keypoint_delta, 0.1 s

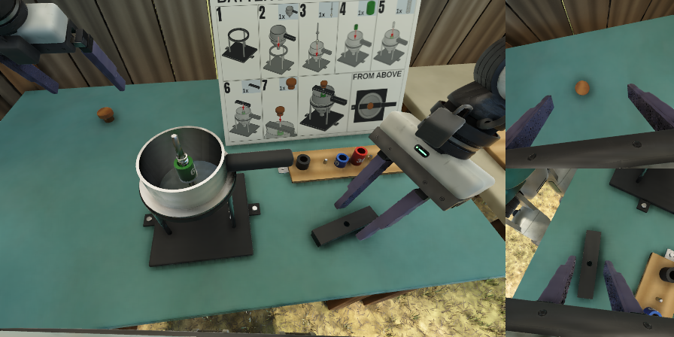R 170 355 173, -34 93 -14, -39 0 92, 48. L -348 275 434, -3 91 42, 100 0 7, 128. Base. Camera 396, 0 79 61, 100 0 0

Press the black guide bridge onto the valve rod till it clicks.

R496517498501500500499500500 L500500500
